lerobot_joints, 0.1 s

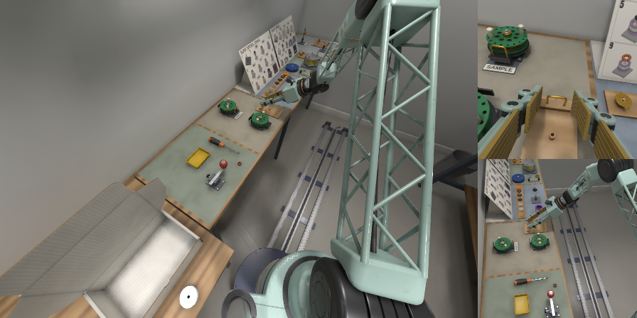R joints 6 57 91 82 48 42, 996 155 67, 34 71 -62, 90 -43 0, 54. Torso joints 166. Base. Camera 52 218 725, 57 7 -82, 12 -99 0
{"j1.pos": 5.6, "j2.pos": 56.9, "j3.pos": 91.1, "j4.pos": 82.0, "j5.pos": 48.3, "j6.pos": 42.2, "grip.pos": 31, "t1.pos": 166.2, "forward.pos": 0.0, "left.pos": 0.0, "turn_left.pos": 0.0}

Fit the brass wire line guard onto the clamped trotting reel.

{"j1.pos": 5.1, "j2.pos": 57.6, "j3.pos": 91.0, "j4.pos": 83.4, "j5.pos": 47.6, "j6.pos": 41.4, "grip.pos": 31, "t1.pos": 166.2, "forward.pos": -0.1, "left.pos": 0.0, "turn_left.pos": 0.0}
